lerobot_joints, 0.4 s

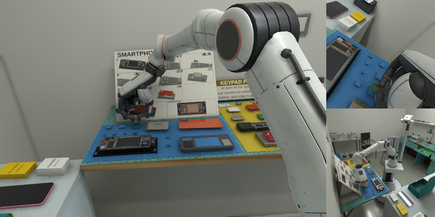R joints 42 38 66 15 77 -100, 661 -362 28, -1 0 -100, 91 42 -1, 0, tips 24 52 155, 26 82 157, 9 63 91, -15 60 81, -31 59 74. Torso joints 421. Camera 199 216 378, 47 -79 -39, -87 -48 -6
{"j1.pos": 41.6, "j2.pos": 37.6, "j3.pos": 65.6, "j4.pos": 15.0, "j5.pos": 77.3, "j6.pos": -100.4, "grip.pos": 0, "thumb_x.pos": 24.1, "thumb_y.pos": 51.6, "thumb_z.pos": 154.5, "index_x.pos": 25.6, "index_y.pos": 82.2, "index_z.pos": 156.7, "middle_x.pos": 9.4, "middle_y.pos": 63.1, "middle_z.pos": 91.3, "ring_x.pos": -14.6, "ring_y.pos": 59.6, "ring_z.pos": 81.4, "little_x.pos": -30.9, "little_y.pos": 58.8, "little_z.pos": 74.3, "t1.pos": 421.4}

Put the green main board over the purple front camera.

{"j1.pos": 39.4, "j2.pos": 32.1, "j3.pos": 71.8, "j4.pos": 15.8, "j5.pos": 74.6, "j6.pos": -97.7, "grip.pos": 0, "thumb_x.pos": 24.7, "thumb_y.pos": 55.3, "thumb_z.pos": 152.8, "index_x.pos": 26.6, "index_y.pos": 79.1, "index_z.pos": 155.0, "middle_x.pos": 9.4, "middle_y.pos": 63.2, "middle_z.pos": 91.3, "ring_x.pos": -14.8, "ring_y.pos": 59.3, "ring_z.pos": 81.3, "little_x.pos": -30.3, "little_y.pos": 58.7, "little_z.pos": 74.3, "t1.pos": 421.5}
